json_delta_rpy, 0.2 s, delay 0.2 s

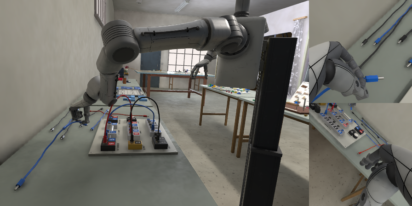R 309 -540 302, 0 0 -100, 71 71 0, 104, tips 9 -10 133, 25 112 135, 7 113 135, -11 113 131. L 717 290 83, 5 -11 -99, -98 -18 -2, 0, tips 19 -43 122, 19 -59 123, 7 -49 67, -11 -46 60. Base. Camera 17 1041 400, 38 -90 -20, -92 -40 5

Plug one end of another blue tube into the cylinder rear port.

{"right": {"position": {"x": -0.3, "y": -0.2, "z": 0.0}}, "left": {"position": {"x": -11.9, "y": -41.9, "z": 21.6}, "rotation": {"roll": 11.0, "pitch": 0.0, "yaw": -5.1}}}
